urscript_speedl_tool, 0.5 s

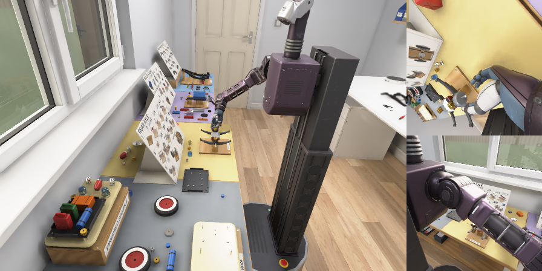R 91 665 1266, -4 2 -100, -26 96 3, 45, tips 12 11 105, 20 67 105, 6 68 105, -9 34 54, -18 34 48. Base. Camera 734, 2 50 86, 100 -3 0

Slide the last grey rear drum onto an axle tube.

speedl(in_tool([0.003, 0.000, -0.010, -0.04, -0.01, -0.04]), a=5)
rq_move(103)
set_thumb([0.000, -0.006, 0.000])
set_index([0.000, 0.005, 0.000])
set_middle([-0.002, 0.005, 0.000])
set_ring([0.000, 0.000, 0.000])
set_little([-0.001, 0.000, 0.002])
set_base([0.000, 0.000, 0.000])
